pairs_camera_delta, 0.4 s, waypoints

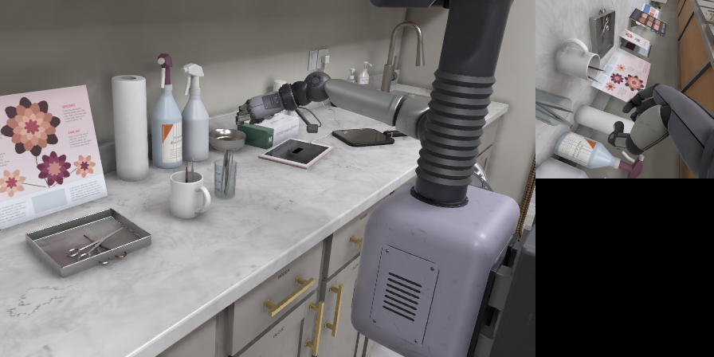R -56 -135 1206, -58 31 75, -77 9 -63, 9, tips 14 24 90, 15 55 92, 6 37 62, -8 33 55. Camera 558, 6 -92 -38

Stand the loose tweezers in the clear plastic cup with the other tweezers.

done
